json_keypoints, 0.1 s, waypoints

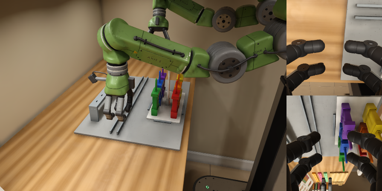R 480 -145 215, -3 44 -90, -100 -4 2, 37, tips 19 -27 147, 18 27 146, -18 27 146, -18 -27 146. L 512 297 139, 0 0 -100, 0 -100 0, 24, tips 19 20 130, 18 -20 130, -18 -20 131, -18 20 131. Base. Camera 297 865 549, 21 -85 -49, -97 -24 0
{"right": {"points": [483.7, -197.7, 323.3, 508.3, -144.2, 214.9, 451.1, -146.4, 216.0], "thumb": [18.6, -26.7, 146.5], "index": [18.4, 26.6, 146.0], "middle": [-18.4, 27.0, 146.4], "ring": [-18.4, -27.4, 146.0]}, "left": {"points": [512.2, 297.3, 258.6, 512.5, 275.2, 138.6, 512.5, 319.1, 138.6], "thumb": [18.8, 20.0, 130.1], "index": [18.4, -20.0, 130.4], "middle": [-18.4, -20.2, 130.8], "ring": [-18.4, 20.3, 130.5]}, "base": [0.0, 0.0, 0.000]}

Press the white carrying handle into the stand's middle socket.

{"done": true}
